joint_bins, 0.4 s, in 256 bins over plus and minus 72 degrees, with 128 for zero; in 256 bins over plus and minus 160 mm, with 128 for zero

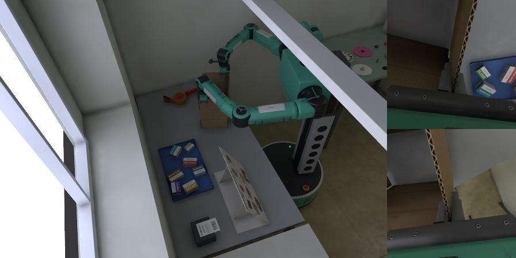R joints 76 68 -76 120 86 -94 59, 484 -343 250, 0 -1 -100, -14 -99 1, 3. L joints 87 1 -86 66 85 -92 57, 651 -90 249, 0 0 -100, 13 99 0, 3. Torso joints 692. Base. Camera 737 1329 1635, 0 -66 -75, -99 9 -8

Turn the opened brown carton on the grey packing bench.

129 127 124 128 126 130 134 116 127 127 127 126 127 128 122 117 129 128 128 128
